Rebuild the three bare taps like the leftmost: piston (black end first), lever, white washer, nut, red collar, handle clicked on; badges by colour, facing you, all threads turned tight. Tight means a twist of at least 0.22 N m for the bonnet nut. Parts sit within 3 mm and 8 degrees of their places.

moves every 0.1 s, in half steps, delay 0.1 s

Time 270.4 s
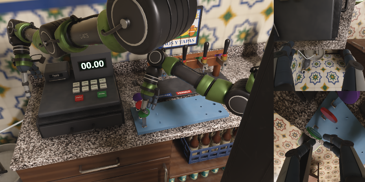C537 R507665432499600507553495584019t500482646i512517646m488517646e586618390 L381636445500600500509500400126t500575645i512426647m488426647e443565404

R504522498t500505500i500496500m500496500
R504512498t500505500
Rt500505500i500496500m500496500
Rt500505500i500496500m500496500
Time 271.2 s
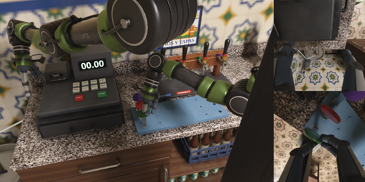C537 R508669432498600507553495584001t500492646i512510647m488510646e587618390 L381636445500600500509500400126t500575645i512426647m488426647e443565404

Ri500501500m500496500
R501498497t500502499i500498499m500501500
R501492497t500519490i500485493m500489494
R501482497t500533477i500473485m500477486
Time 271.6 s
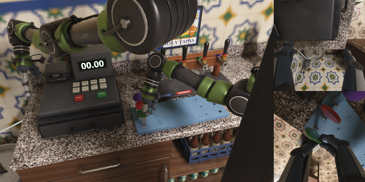C537 R508669432498600507553495584000t500493646i512511647m488507646e587618390 L381636445500600500509500400126t500575645i512426647m488426647e443565404

R502470499t500539467i500464477m500469479
R504456498t500535470m500473482
R510452502509490501500t500533472i500463476
R522458510526472500500t500531474m500481487
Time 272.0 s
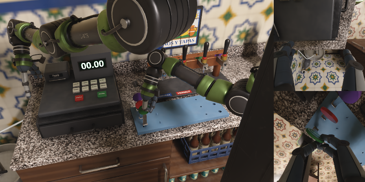C537 R508664432498600507553495585000t500500642i512511646m488496640e586618390 L381636445500600500509500400126t500575645i512426647m488426647e443565404

R538468519543454499500
R553478528553442497500
R566484537557436495500
R576488546559434495500
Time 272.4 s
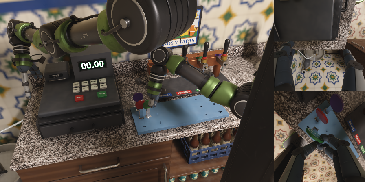C537 R513659436494595529531474592000t500500642i512511646m488495641e590620387 L381636445500600500509500400126t500575645i512426647m488426647e443565404

R585488553558432493500
R592486559556430489500
R597480565552428484500t500531476i500462475
R601472570550428479500
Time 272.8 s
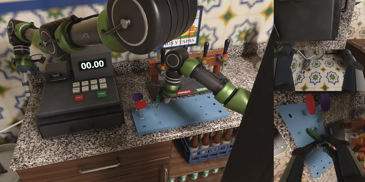C537 R526657446481582554494445583000t500500642i512511646m488495641e600624380 L381636445500600500509500400126t500575645i512426647m488426647e443565404

R603464574546428474500
R604456577539426468500
R604446582535426464500
R604438586530426459500
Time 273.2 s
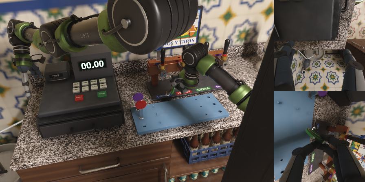C537 R543651459467572562455431557000t500500642i512510646m488495641e609625374 L381636445500600500509500400126t500575645i512426647m488426647e443565404

R601430590524426455500i500461474
R594422595519428453500
R588418600513428449500
R578412606508430447500
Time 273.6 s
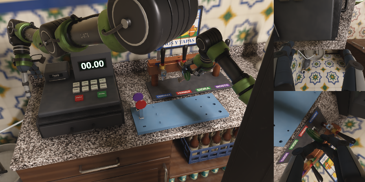C537 R558640474459573555423440521000t500500642i512510646m488495641e609625378 L381636445500600500509500400126t500575645i512426647m488426647e442565404

R566412615501430445500
R552410622492432445500
R538416630483432444500t500530477i500461473
R523426636477432447500
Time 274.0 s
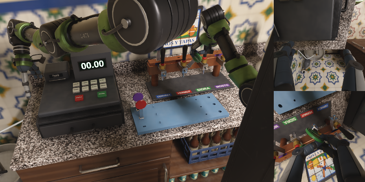C537 R568626492464585539407467487000t500500642i512510646m488495641e602620397 L381636445500600500509500400126t500575645i512426647m488426647e442565404

R513442644472432449500
R510458646468432455500
R513478644468430459500
R523500636467428462500
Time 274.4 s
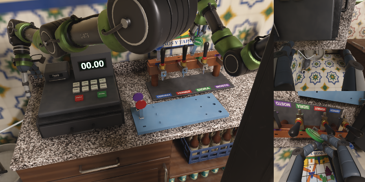C537 R570618516480597512412488454000t500500642i512510646m488495641e594604425 L381636445500600500509500400126t500575645i512426647m488426647e443565404

R534518620468428466500
R540528598470434471500t500530478i500461472
R536528569478448479500
R524518536
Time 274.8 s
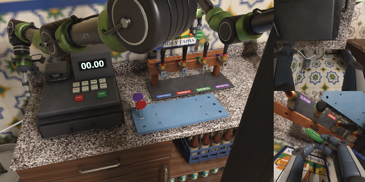C537 R576621535499599489434491426000t500500642i512510646m488495641e591581444 L381636445500600500509500400126t500575645i512426647m488426647e443566404

hold
hold
R503502497
Rt500529478i500460471
